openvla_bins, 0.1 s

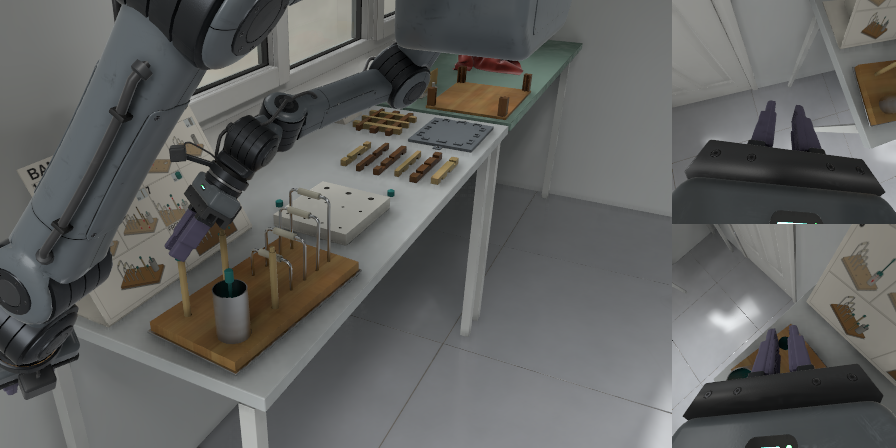R -255 39 1058, -58 81 9, -46 -42 79, 17. L -360 174 759, -39 44 81, 80 -28 54, 25. Base. Camera 1483, 0 -89 -46

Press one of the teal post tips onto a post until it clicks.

128 128 128 128 128 128 91 128 128 128 128 128 128 69 128 128 128
